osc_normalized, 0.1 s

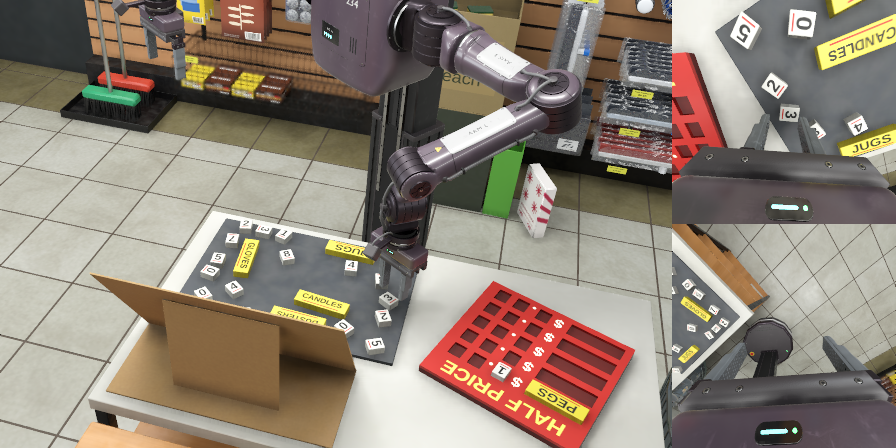R 463 -202 331, 0 0 -100, 0 -100 0, 110. L 332 428 63, 0 0 -100, 7 -100 0, 41. Base. Camera 1156 1171 1084, -52 -59 -62, -77 63 5

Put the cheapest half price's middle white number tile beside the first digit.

[0.000, 0.000, 0.000, 0.000, 0.000, 0.000, -1.00, 0.000, -0.014, -0.024, 0.000, 0.000, 0.000, 0.26, 0.000, 0.000, 0.000]
